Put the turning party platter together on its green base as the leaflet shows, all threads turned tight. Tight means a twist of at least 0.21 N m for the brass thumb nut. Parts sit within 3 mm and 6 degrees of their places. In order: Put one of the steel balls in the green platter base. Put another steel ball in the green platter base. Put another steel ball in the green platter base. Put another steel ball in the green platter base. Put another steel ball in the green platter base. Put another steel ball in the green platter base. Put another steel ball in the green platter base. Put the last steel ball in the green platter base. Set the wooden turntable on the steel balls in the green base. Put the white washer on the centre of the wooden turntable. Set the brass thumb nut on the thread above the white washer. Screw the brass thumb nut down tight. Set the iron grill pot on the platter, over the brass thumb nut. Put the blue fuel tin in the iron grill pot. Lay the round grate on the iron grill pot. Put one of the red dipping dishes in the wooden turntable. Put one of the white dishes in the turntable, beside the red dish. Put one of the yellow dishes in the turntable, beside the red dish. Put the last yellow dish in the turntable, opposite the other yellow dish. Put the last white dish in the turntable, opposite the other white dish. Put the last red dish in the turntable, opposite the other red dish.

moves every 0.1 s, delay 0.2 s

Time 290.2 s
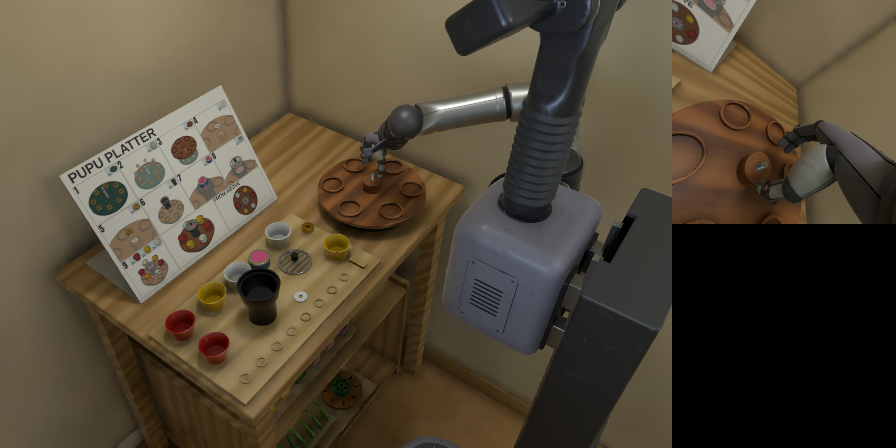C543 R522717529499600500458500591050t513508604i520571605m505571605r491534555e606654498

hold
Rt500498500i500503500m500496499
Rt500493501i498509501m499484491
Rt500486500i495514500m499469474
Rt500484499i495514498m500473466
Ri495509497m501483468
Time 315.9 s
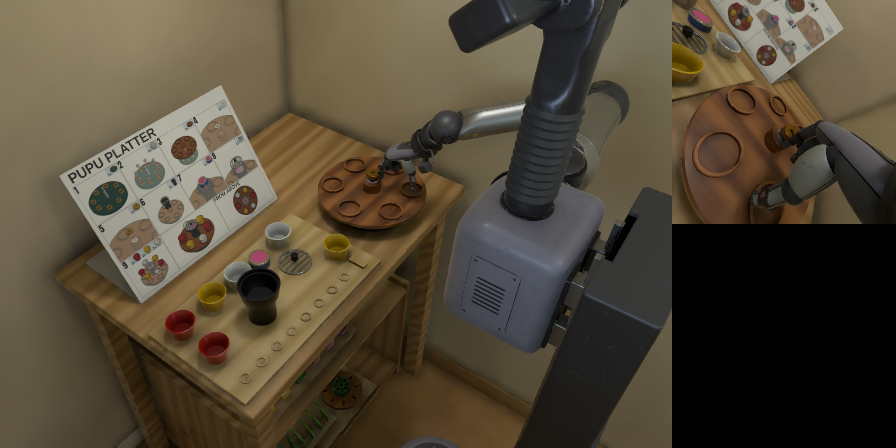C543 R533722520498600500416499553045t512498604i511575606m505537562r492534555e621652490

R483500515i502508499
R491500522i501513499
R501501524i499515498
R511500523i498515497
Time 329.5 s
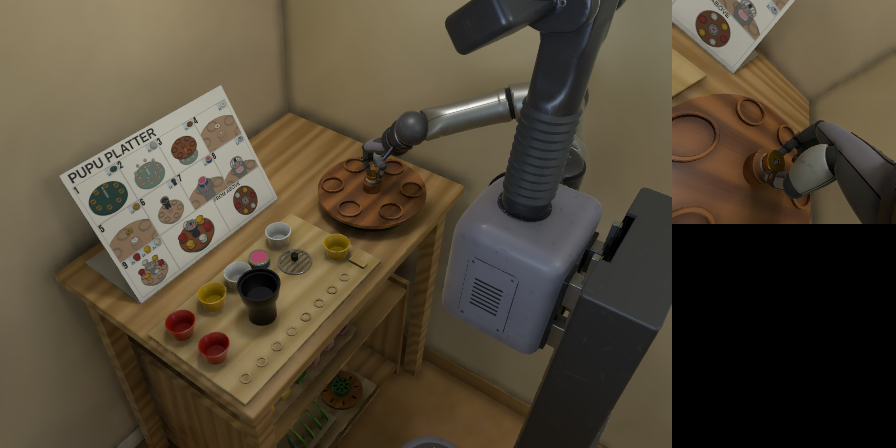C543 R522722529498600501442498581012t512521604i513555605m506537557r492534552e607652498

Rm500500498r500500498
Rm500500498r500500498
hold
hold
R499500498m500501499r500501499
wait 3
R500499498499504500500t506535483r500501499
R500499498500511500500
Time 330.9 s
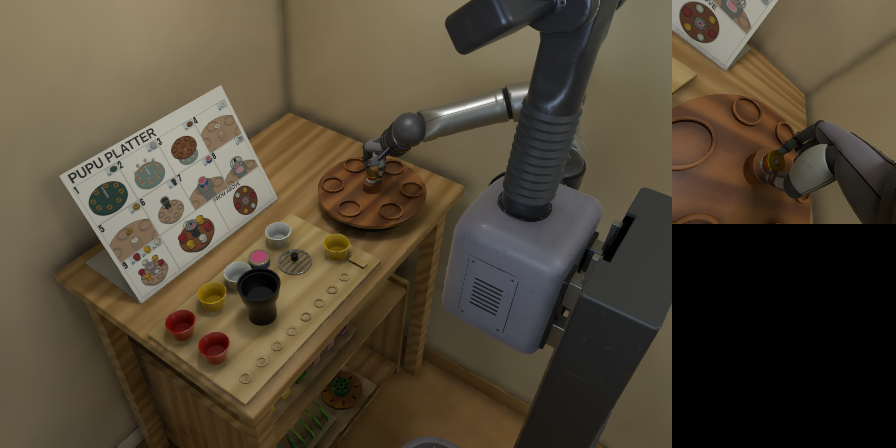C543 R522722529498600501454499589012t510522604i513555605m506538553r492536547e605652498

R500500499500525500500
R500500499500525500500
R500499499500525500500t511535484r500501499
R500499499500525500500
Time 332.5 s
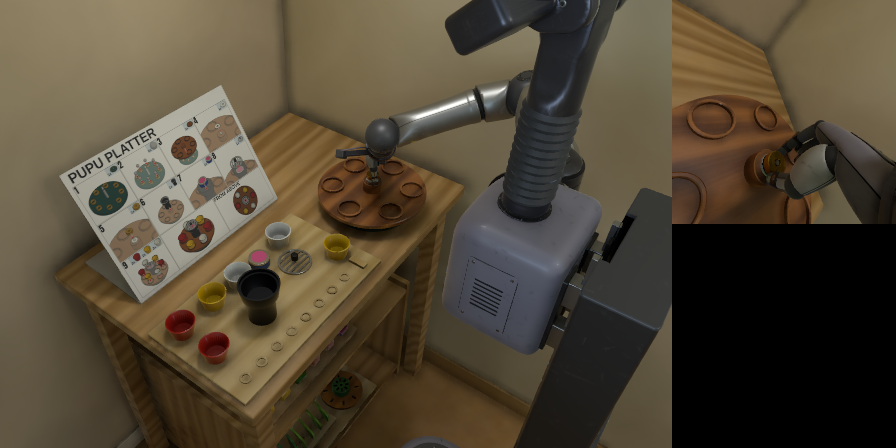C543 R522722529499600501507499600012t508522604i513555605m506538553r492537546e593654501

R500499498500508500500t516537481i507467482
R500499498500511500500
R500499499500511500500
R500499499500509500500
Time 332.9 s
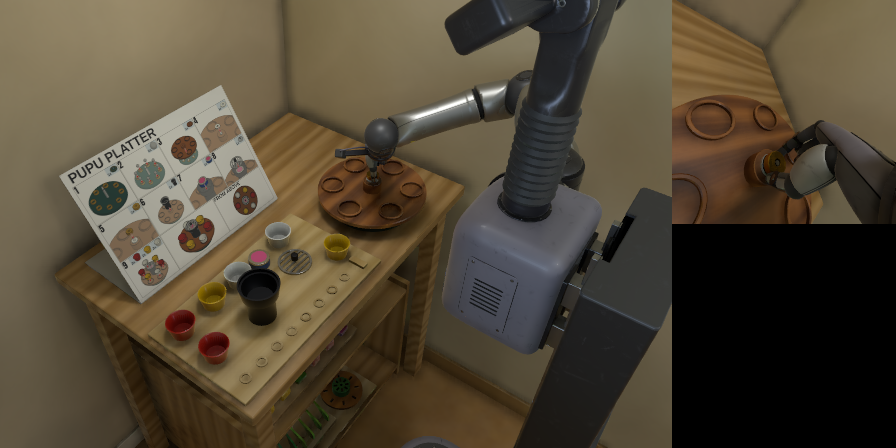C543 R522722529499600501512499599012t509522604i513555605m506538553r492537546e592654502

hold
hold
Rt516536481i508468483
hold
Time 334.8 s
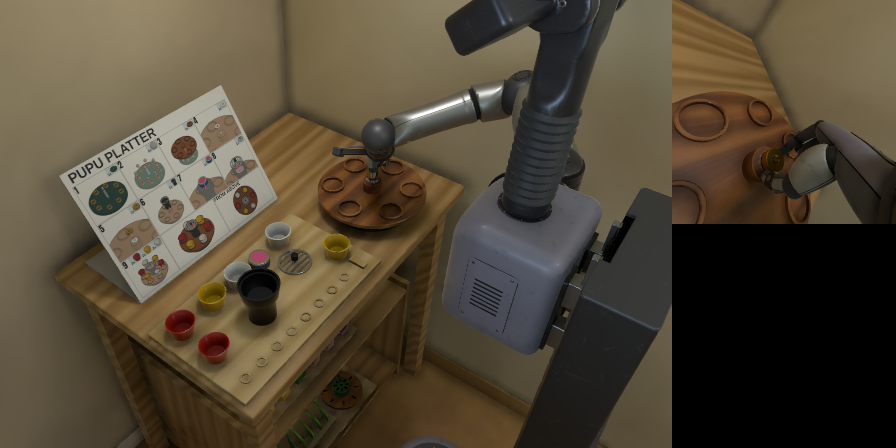C543 R523722529500600501520500598021t514516604i512561605m506538554r492536548e591654502

Rt499500500i500501500m500500505r500499504
R499499499500498500500r500499504
R497499499501491500500m499499503
R496498499501484500500r500499502
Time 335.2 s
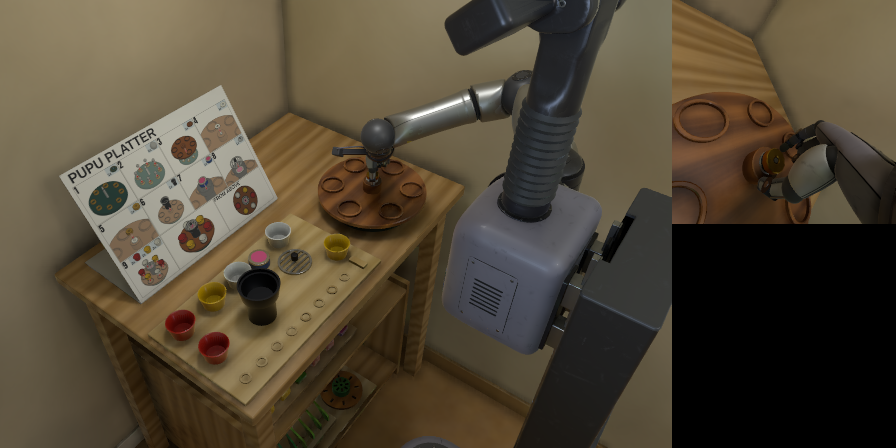C543 R523722529500600501520500598027t513512604i512566605m506537560r492535552e591654502

R497498499501479500500
R498498499500477500500
R499499499500476501500
R500499499500476501500
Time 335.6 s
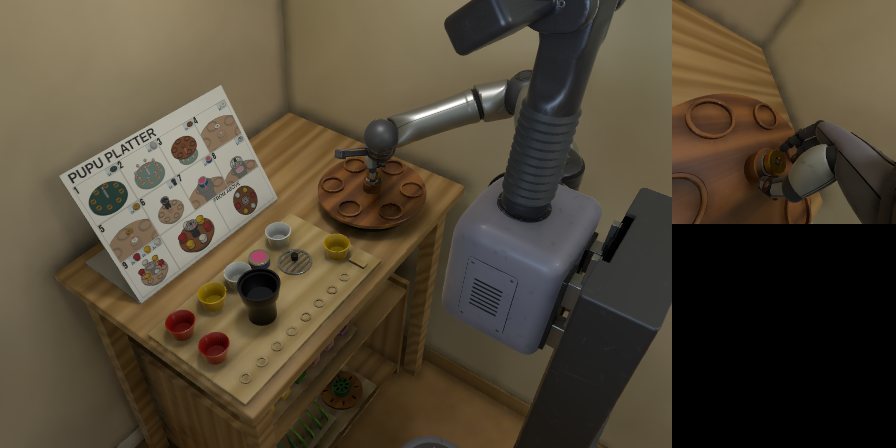C543 R522722529500600501504499600026t513512604i512566605m505536562r492534555e594653501

R500500499500476500500
R500499498500478500500
R500499499500484500500
hold
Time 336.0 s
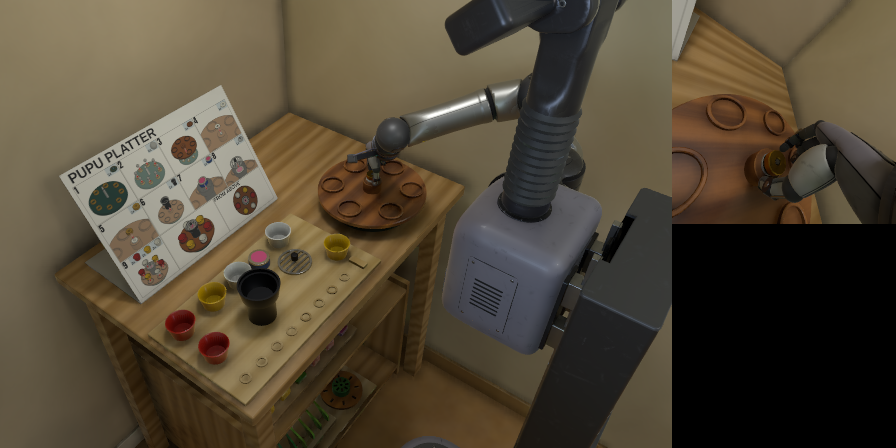C543 R522722529499600501476499597026t513512604i512566605m505536562r492534555e600653500

hold
hold
hold
hold
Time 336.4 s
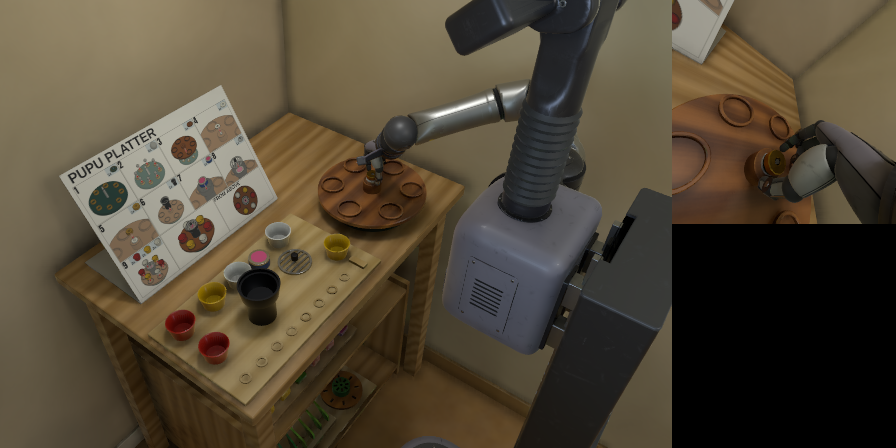C543 R522722529499600501468499595026t513512604i512566605m505536562r492534555e602653499

hold
hold
R500500499
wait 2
Rt499505500i500495500
R500499499
Rt500505500
Rt500504500i500496500
Rt500503500i500496500
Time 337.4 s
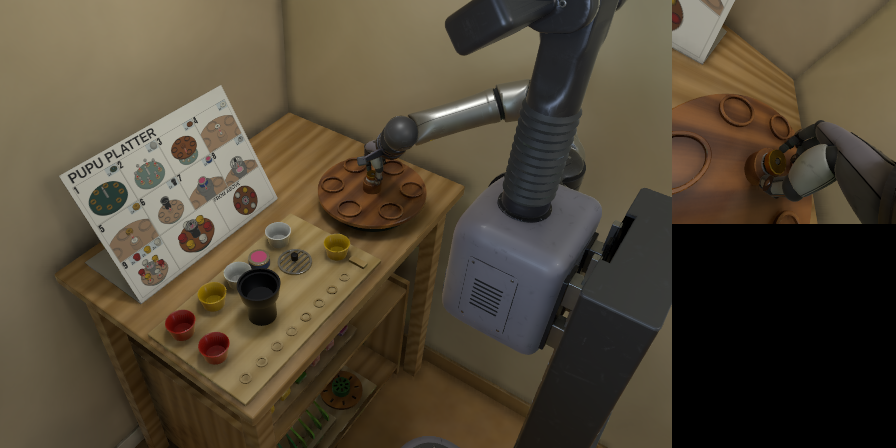C543 R522722529499600501468499595020t512517604i513562605m505536562r492534555e602653499

Rt500503500i500496500
Rt500503500i500496500
Rt500503500i500496500
Rt500501500i500499500
Rt501515496i502485495m500500499r500500499
Rt503529489i505472488m501500497r500500497
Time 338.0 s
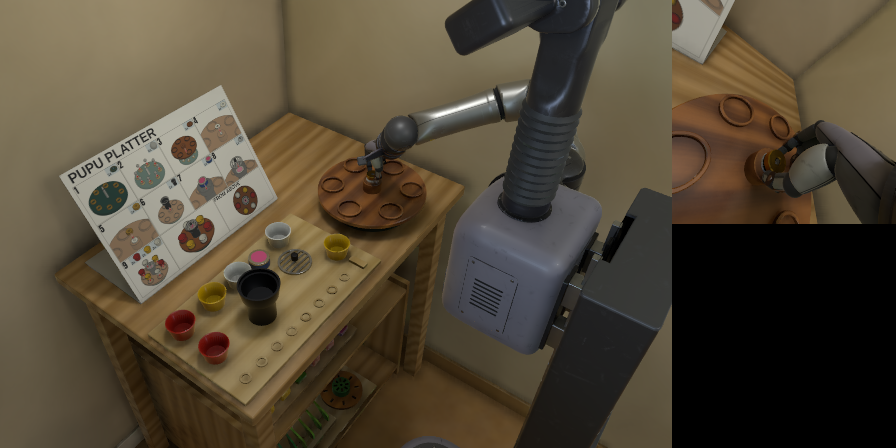C543 R522722529499600501468499595012t513521604i513557605m505536561r492534555e602653499

Rt504536483i506465482
Rm500500497
Rt504535483i507466482m500500497r500500498
Rr500500498
Rm500500497r500500498
hold
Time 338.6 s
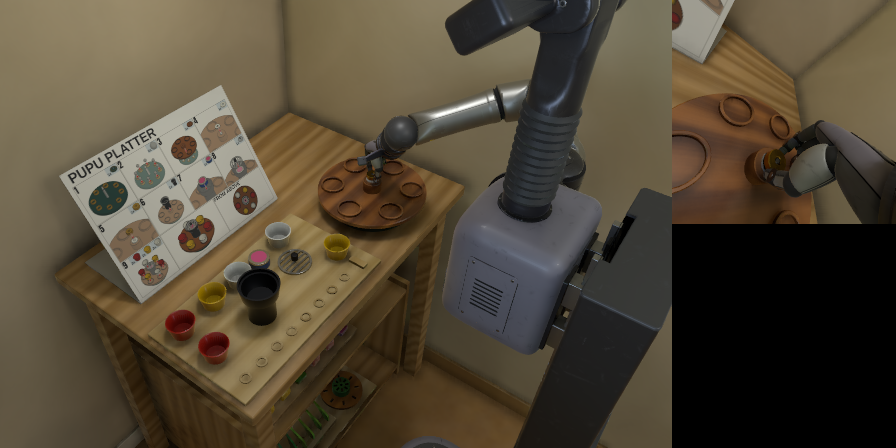C543 R522722529499600501468499595011t513523604i513556605m505536556r492534550e602653499

Rm500500497r500500498
hold
R500499499500502500500
R500499499500509500500m500501499r500501498
R500499499500516500500
R500499499500521500500
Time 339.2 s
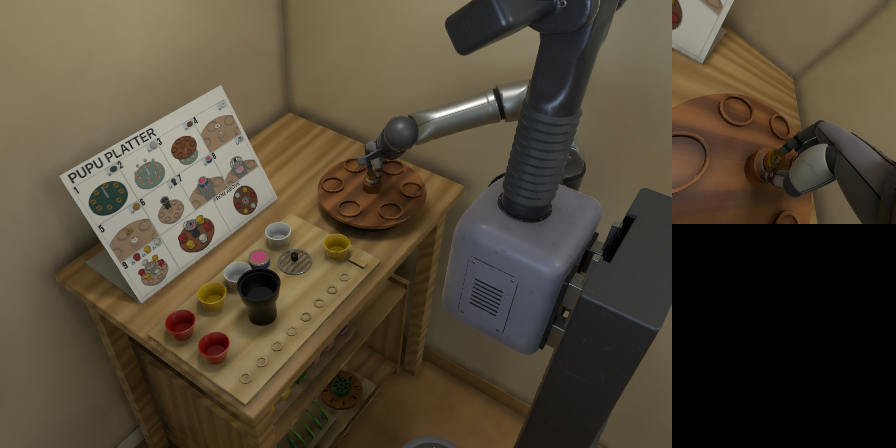C543 R522722529499600500470499595011t513523604i513556605m505537553r492534548e601653499

R500499499501523500500
R500499499501524500500r500501500
R501499499501525500500
R501499499500525500500e481504503
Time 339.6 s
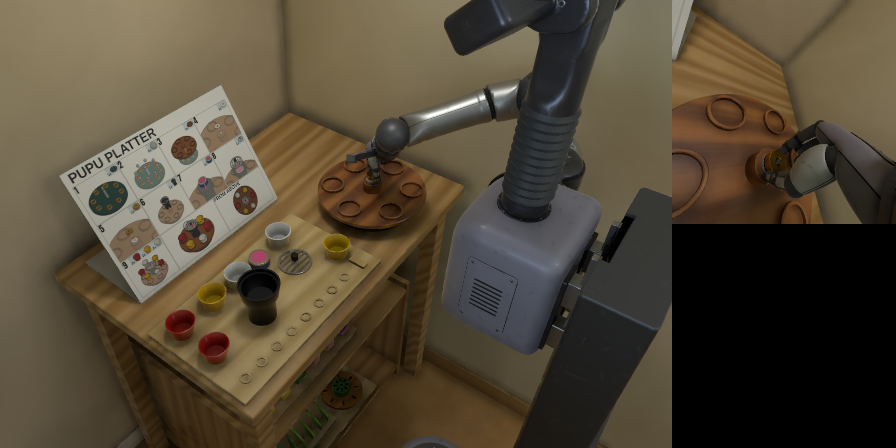C543 R522722528499600501492499600011t508523604i514556605m505537553r492535547e596653501

R501499499500525499500t511534483
R502499499500525499500
R501499499500494500500t515535483
hold
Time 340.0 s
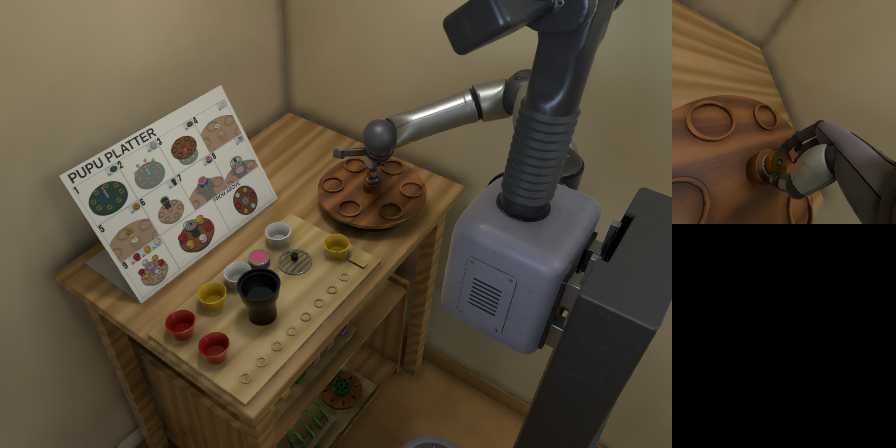C543 R522722529499600501521499598010t503524603i515555605m505537553r492536547e590654502

Rt518535483i505468483
hold
hold
hold
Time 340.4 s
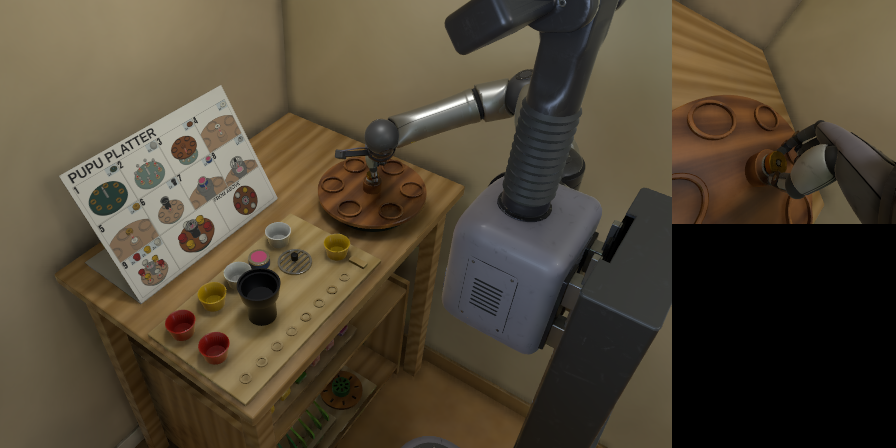C543 R522722529498600501507499600011t506523603i514555605m505537553r492536547e593653502

R501499498500506500500t516536481
R501499498500513500500
R501499499500518500500
R501499499500519500500
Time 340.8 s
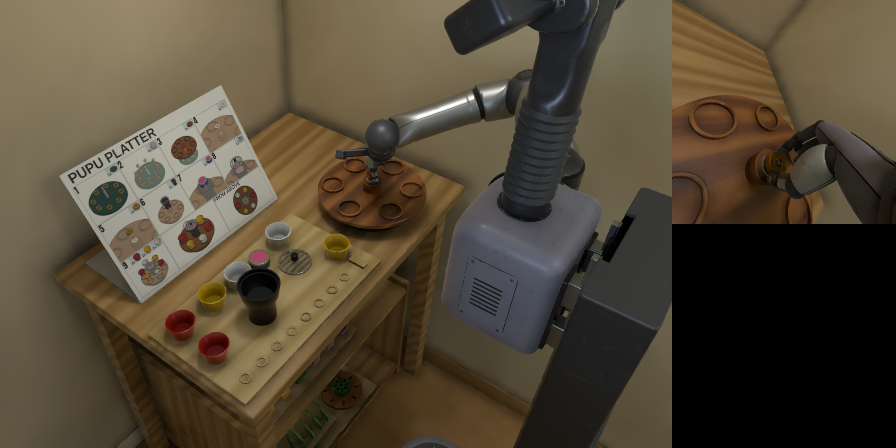C543 R522722529499600501511499599011t506523603i514555605m505537553r492536547e592653502

R501499498500515500500t518537481
hold
hold
Rt520537481
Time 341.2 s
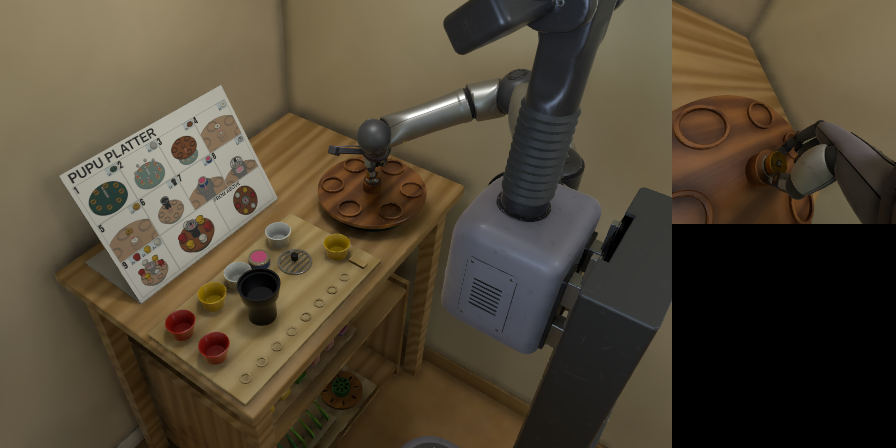C543 R522722529499600501526499597011t505523603i514555605m505537553r492536547e588653502

hold
Rt521537480
Rt515530488i503474488
R501500498t506510498i500491498
R500501499t500499500i500501500
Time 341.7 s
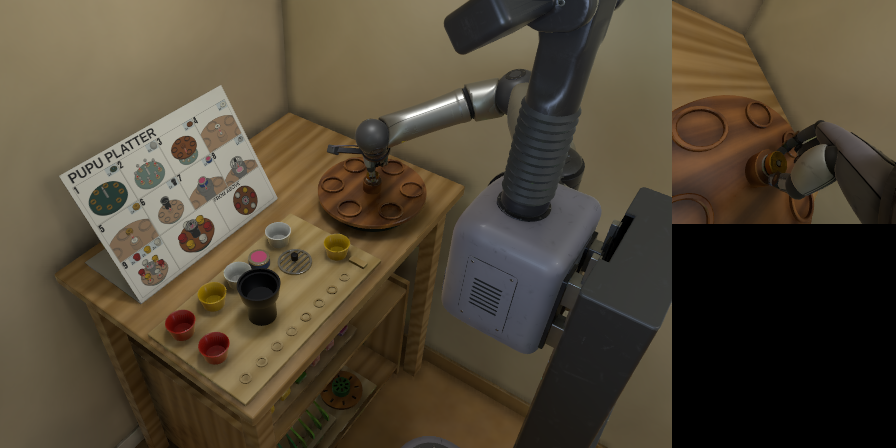C543 R522722529499600501527499596011t505523603i514555605m505537553r492536547e588653502

Rt500498500i499502500
Rt501497500i499503500
Rt501496500i499503500
R500498499t505489500i499510500m500499504r500499504
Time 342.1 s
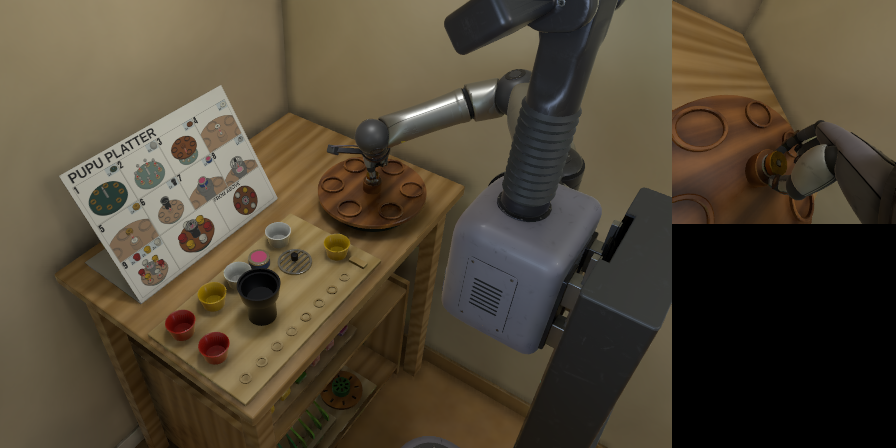C543 R522723529499600501528499596015t504520603i515558605m505537553r492536547e587653502

R500494498t506492501i499510500m500500505r500498505
R500488498t506495501i499505500m500500506r500498505
R500483499t504500501i499500500m500500505r500499504
R500479499m500500504r500500503
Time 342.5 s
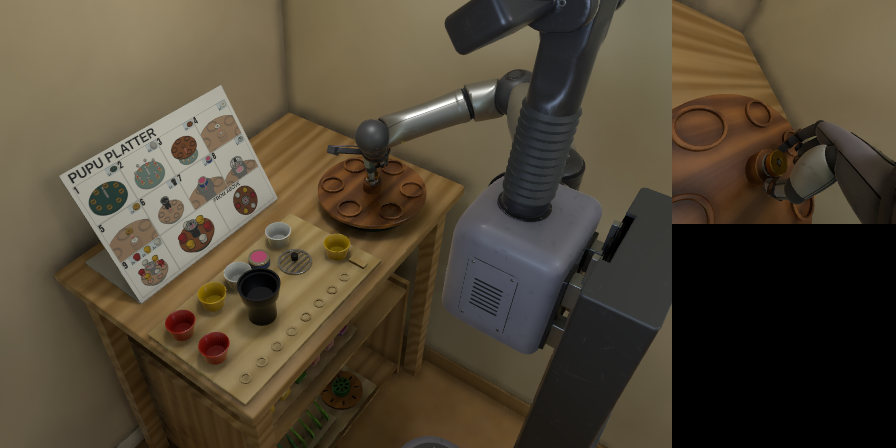C543 R522722529499600501528499596027t509512604i513567605m505537557r492534551e588653502

R500483499m500500503
R500489499
Rt501500500r500500501
hold
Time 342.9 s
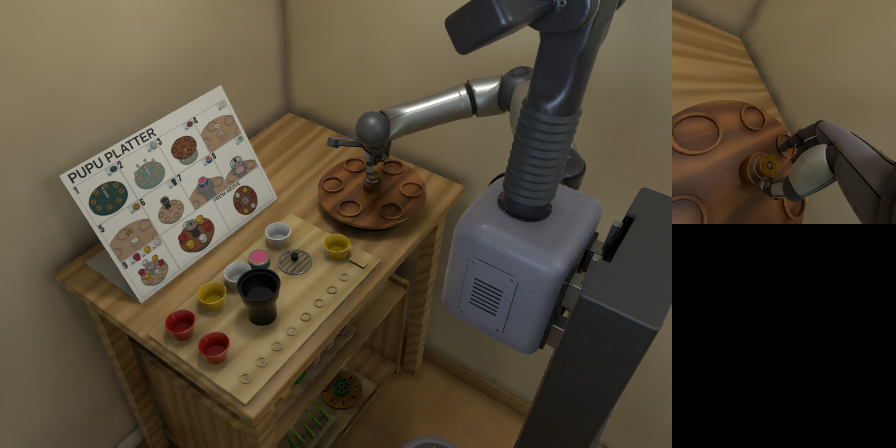C543 R522717529499600501528499596026t512513604i513566605m505537562r492534555e589651502

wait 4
R499499499
hold
hold
R499499499i500501500m500500501
Rt500495501i501507501m499501510
Rt500486501i504515501m499508527
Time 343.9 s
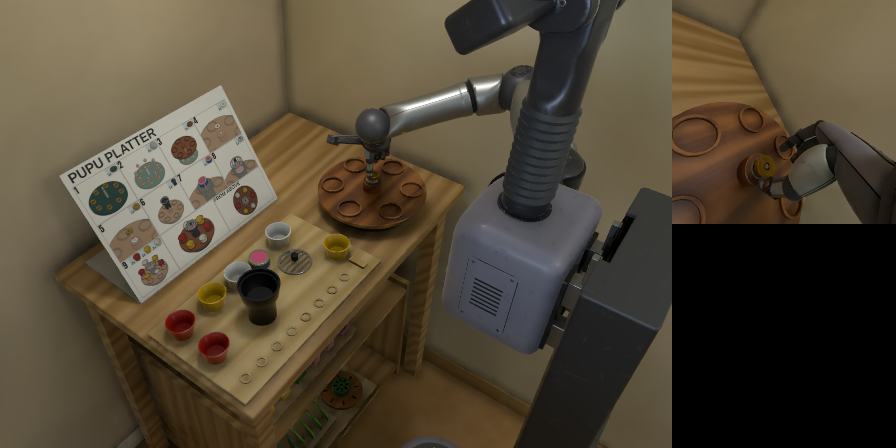C543 R522716529499600501528499596026t513513604i513566605m505537562r492534555e589651502

Rt500480499i505517500m499532539
Rt500482498i505514499m501550532
Ri504510498m501539516
Rm501524502
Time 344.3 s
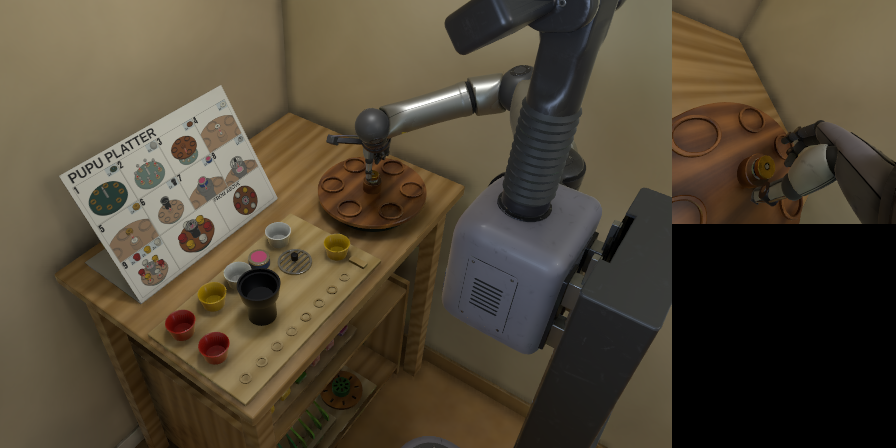C543 R522716529499600501528499596074t512493604i518585605m505573605r492534555e589651502

Rm500511499
Rm500507500
R497497494500499501500t500504501i500495501m500495500
R493493487500497503500m500494500
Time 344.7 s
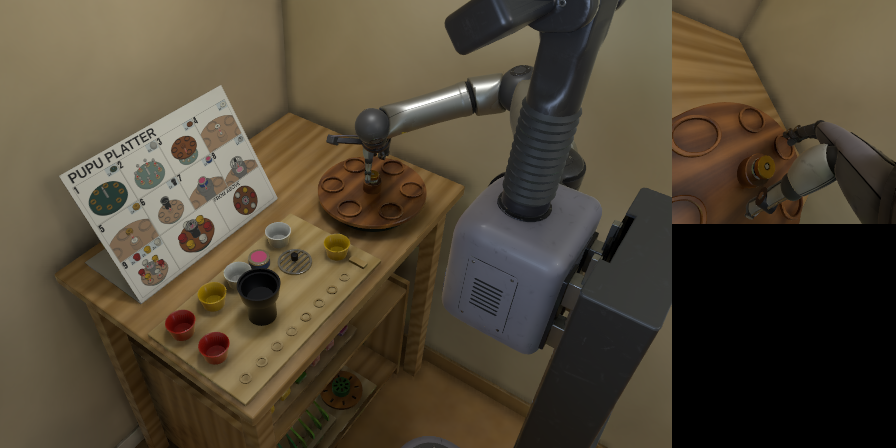C543 R522716529499600501528499596081t512490603i520589604m505589605r492534555e589651502

R486491476499493506500t500507501i500494501
R479491464497489510500t500506501
R473493456496485514500t500515502i500494502m500494501r500500498
R471494452495483516500t500503500i500499500m500497500r499500500
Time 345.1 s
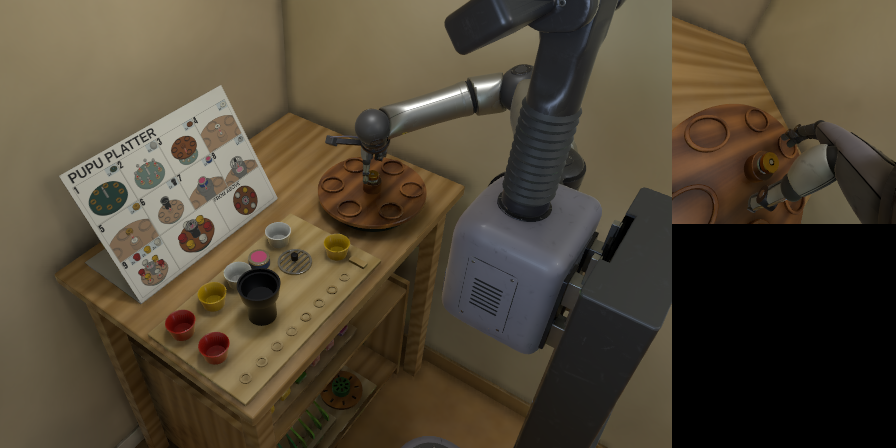C543 R518714523494600500523501597074t513497605i520583606m505583605r492534555e589651502

R470495451495482517500t500510501i500495501m500494500r500500499
R471496452495482517500t500496499i500503499m500500499r500500501e505505499
R472498453494481517500t500494499i500501499m500502500
R473498454494481517500
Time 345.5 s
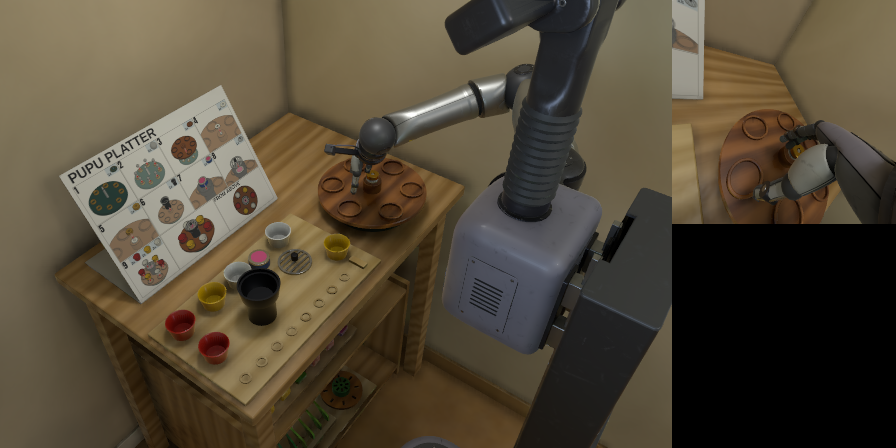C543 R508713509477597493504508600061t513505606i520579606m505578605r492534555e590651502

R473498455494481517500
R473498456495481517500m500501500
R473499456495481517500
R473499456495481517500
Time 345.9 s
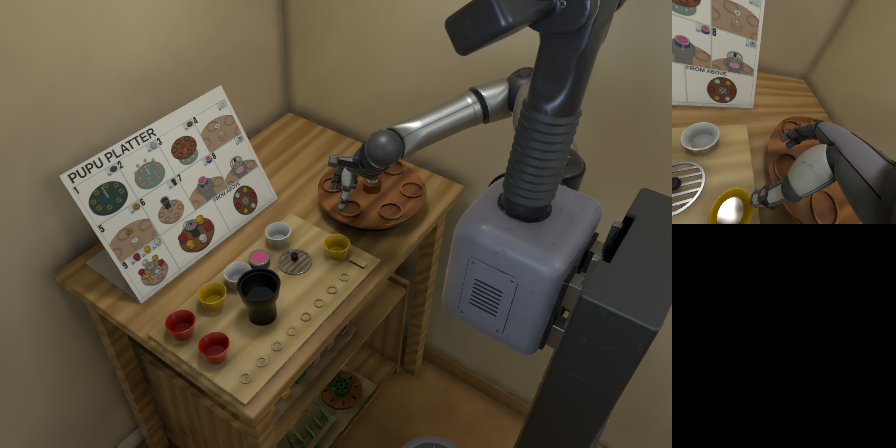C543 R500712495463591481482513597070t512498605i520581605m505581605r492534555e591653502

R473499457495481517500
R473499456494481517500e492511500
R472499456494481517500e490514500
R472499455494481517500
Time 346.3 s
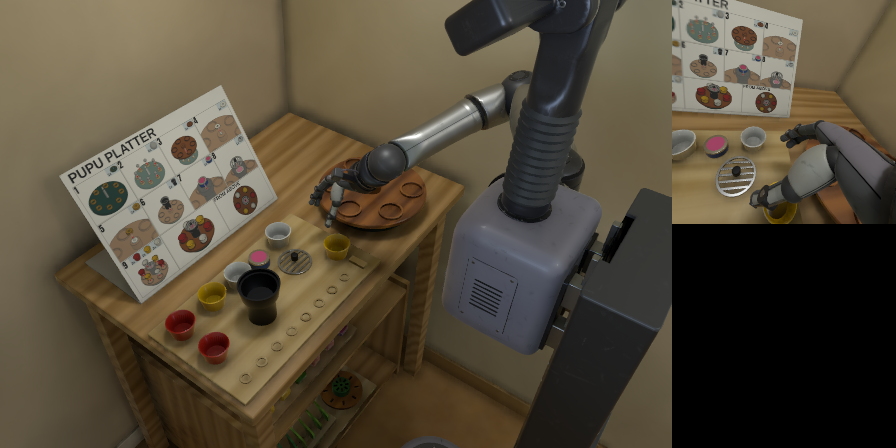C543 R491712481452582468460512591071t512498605i520581605m505581605r492534555e588655502

R471499454495482517500
R470499452495482517500
R468500451495482517500
R467502451495482516500
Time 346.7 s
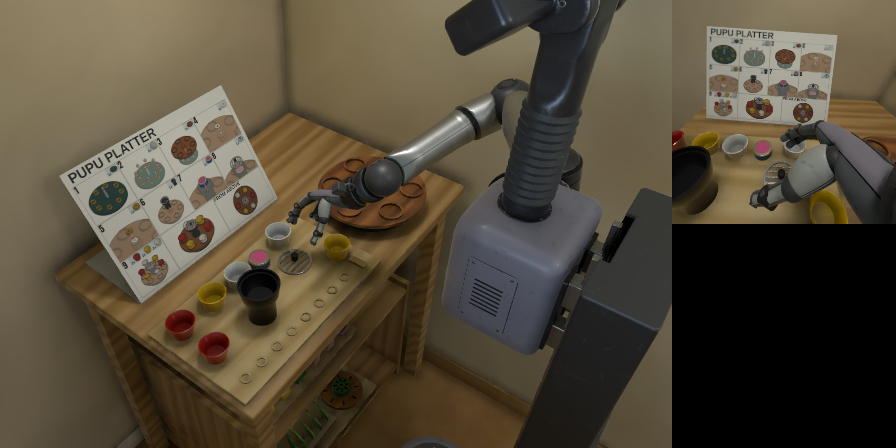C543 R480711465446569452439507579071t512498605i520581605m505581605r492534555e583660502

R471505455496485514500e474528493
R478509464497489510500e479527492
R486509476498493507500
R492507487
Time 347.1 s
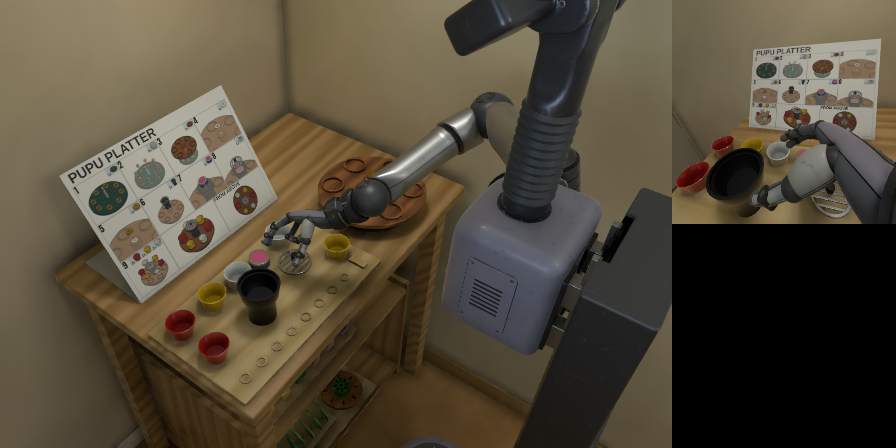C543 R472712453445560441428501569071t512498605i520581605m505581605r492534555e575667500

hold
hold
hold
hold
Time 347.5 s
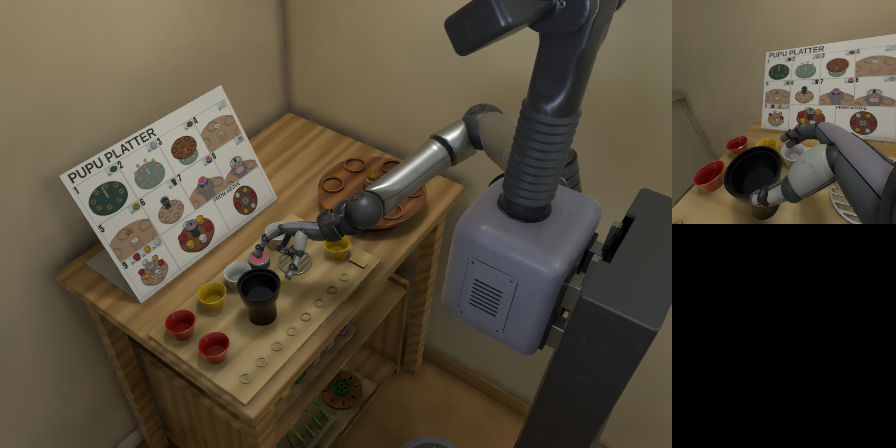C543 R470714450445557439425500566071t512498605i520581605m505581605r492534555e573670499

R500510498
R500522498
R496536494
R492544489
R488541485
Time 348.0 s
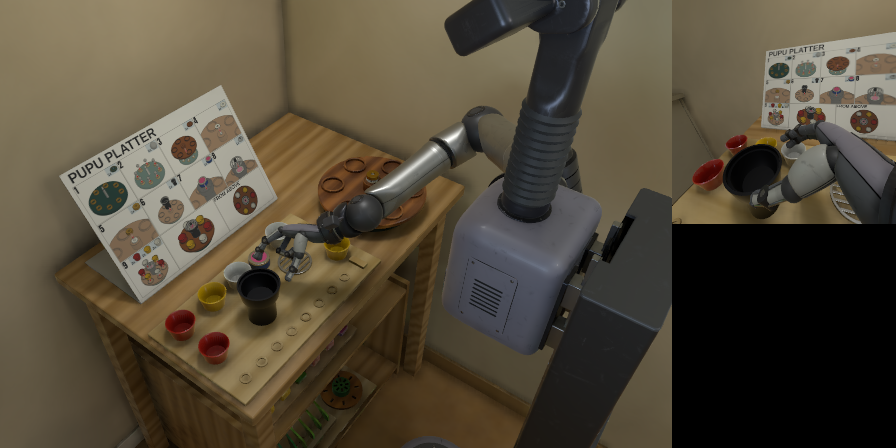C543 R470718450445557439425500567071t512498605i520581605m505581605r492534555e572674498

R487532483
R490520487
hold
hold
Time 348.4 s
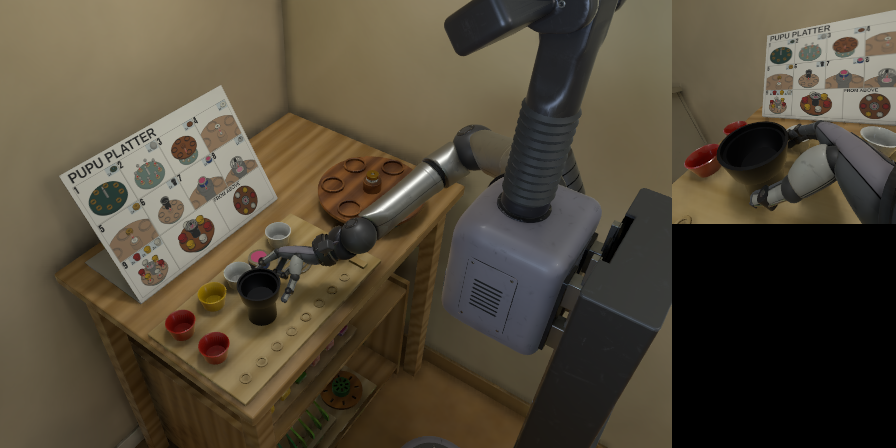C543 R467730446445557439425500566071t512498605i520581605m505581605r492534555e568682494

hold
hold
R497502496t500504500i500496500m500496500
R495504494i500495500m500495500
R495505493t500504500m500495500
